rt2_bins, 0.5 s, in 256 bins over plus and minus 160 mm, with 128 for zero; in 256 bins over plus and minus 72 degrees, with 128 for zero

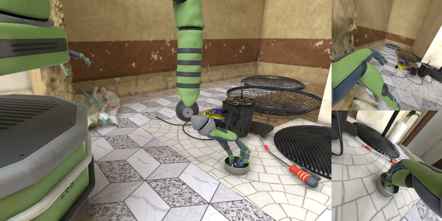R 371 -666 17, -2 -21 -98, 10 -97 21, 11, tips 23 55 144, 23 79 144, 6 82 143. L 569 -5 306, -1 -77 -64, -95 22 -24, 118, tips 15 27 141, 23 -110 144, 6 -110 144. Camera -341 -573 452, 93 17 -33, 18 -98 0

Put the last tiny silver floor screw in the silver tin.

0 128 128 165 128 128 128 234 128 128 128 128 128 128 128 128 128 128 128 128 128 128 128 0 128 128 128 128 128 128 128 128 128
